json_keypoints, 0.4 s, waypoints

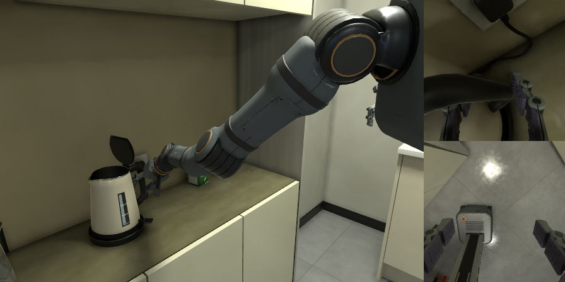R 642 -214 291, 0 0 -100, 0 -100 0, 106. L 529 710 109, 40 64 -66, 41 -76 -49, 49. Camera -388 413 562, 95 3 -30, 2 -100 -3
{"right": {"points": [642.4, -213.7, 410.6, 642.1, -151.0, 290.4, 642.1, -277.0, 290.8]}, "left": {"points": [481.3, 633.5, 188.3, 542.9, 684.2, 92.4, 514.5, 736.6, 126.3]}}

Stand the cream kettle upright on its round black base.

{"right": {"points": [642.0, -214.5, 410.6, 641.9, -151.6, 290.6, 641.9, -277.6, 290.7]}, "left": {"points": [480.6, 632.2, 189.4, 545.3, 678.5, 90.8, 511.4, 740.6, 131.3]}}
